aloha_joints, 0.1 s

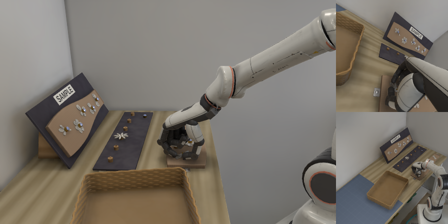R joints 82 -17 140 26 29 -55, 189 -406 14, 1 -2 -100, 50 -87 2, 4, tips 24 49 154, 25 86 156, 9 61 105, -14 57 94, -31 55 85. Torso joints 321. Base. Camera 699 259 482, -54 -77 -35, -82 58 -1
[1.430, -0.300, 2.442, 0.449, 0.499, -0.966, 0.03, 0.024, 0.049, 0.154, 0.025, 0.086, 0.156, 0.009, 0.061, 0.105, -0.014, 0.057, 0.094, -0.031, 0.055, 0.085, 0.321, 0.000, 0.000, 0.000]

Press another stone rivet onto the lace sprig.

[1.453, -0.288, 2.432, 0.514, 0.544, -1.113, 0.03, 0.024, 0.048, 0.155, 0.025, 0.086, 0.156, 0.008, 0.062, 0.105, -0.014, 0.057, 0.094, -0.030, 0.055, 0.085, 0.321, 0.000, 0.000, 0.000]
